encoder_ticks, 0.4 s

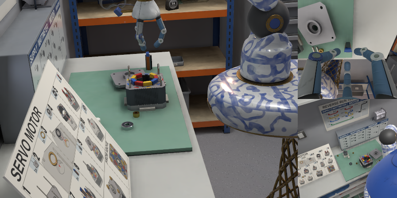R joints -2 25 -48 113 24 52 63, 381 -248 104, 0 1 -100, -52 -85 0, 41, tips 0 -29 146, 25 14 147, -24 14 146. Torso joints 536. Base. Camera 451 1180 583, -4 -90 -43, -100 7 -5
2028,2337,1501,3337,2321,2640,2762,41,0,-29,146,25,14,147,-24,14,146,536,0,0,2048

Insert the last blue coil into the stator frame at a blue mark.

2039,2351,1513,3348,2337,2613,2746,41,0,-28,147,25,14,147,-24,14,146,536,0,0,2048
